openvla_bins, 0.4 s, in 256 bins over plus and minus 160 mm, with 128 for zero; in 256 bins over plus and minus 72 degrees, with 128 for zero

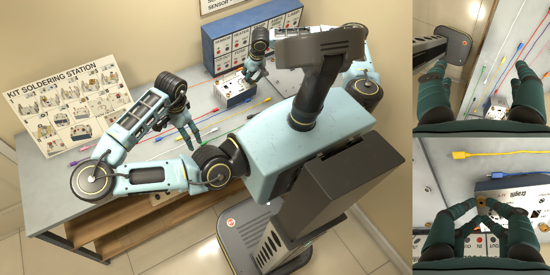R 203 -264 1198, 1 45 89, -91 38 -18, 12, tips 18 -14 131, 19 14 130, -19 6 131, -19 -5 132. L -84 -17 907, 5 54 84, -72 -56 40, 112, tips 19 66 131, 19 -66 131, -19 -66 131, -19 66 131. Base. Camera 963, -5 -54 -84

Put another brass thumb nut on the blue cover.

133 127 129 129 149 159 0 128 128 128 128 128 128 128 128 128 128 128 128 128 128 128 128 128 128 255 128 128 128 128 128 128 128 128 128 128 128 128 128 128 128
